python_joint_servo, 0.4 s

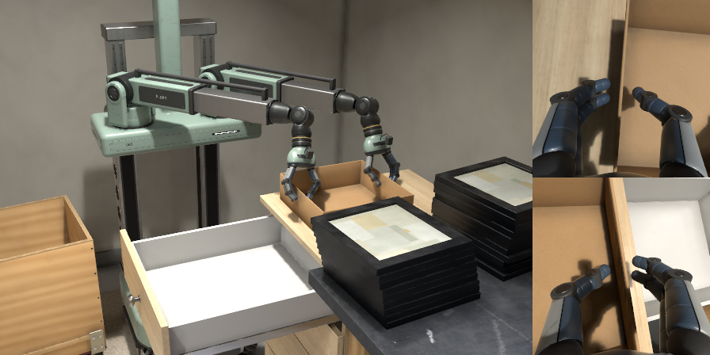R joints -38 90 257 -29 -76 136, 704 203 233, 49 -23 -84, -12 -97 19, 29, tips 0 -24 145, 12 23 146, -12 22 146. L joints 31 91 191 16 -64 57, 702 496 233, 52 1 -86, 3 -100 0, 30, tips 0 24 145, 12 -23 146, -12 -24 146. Torso joints 626. Camera 2208 -540 1023, -85 35 -40, 39 92 0
right.servo_j([-0.662, 1.575, 0.257, -0.510, -1.318, 2.369])
right.gripper.move(0.029)
right.move_thumb(0.000, -0.024, 0.145)
right.move_index(0.012, 0.023, 0.146)
right.move_middle(-0.012, 0.022, 0.146)
left.servo_j([0.533, 1.585, 0.191, 0.276, -1.111, 0.997])
left.gripper.move(0.030)
left.move_thumb(0.000, 0.024, 0.145)
left.move_index(0.012, -0.023, 0.146)
left.move_middle(-0.012, -0.024, 0.146)
torso.move(0.626)

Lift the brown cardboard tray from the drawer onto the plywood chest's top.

right.servo_j([-0.698, 1.675, 0.229, -0.508, -1.423, 2.351])
right.gripper.move(0.046)
right.move_thumb(0.000, -0.032, 0.145)
right.move_index(0.012, 0.032, 0.146)
right.move_middle(-0.012, 0.031, 0.146)
left.servo_j([0.567, 1.696, 0.161, 0.279, -1.226, 0.995])
left.gripper.move(0.046)
left.move_thumb(0.000, 0.033, 0.146)
left.move_index(0.012, -0.032, 0.146)
left.move_middle(-0.012, -0.031, 0.147)
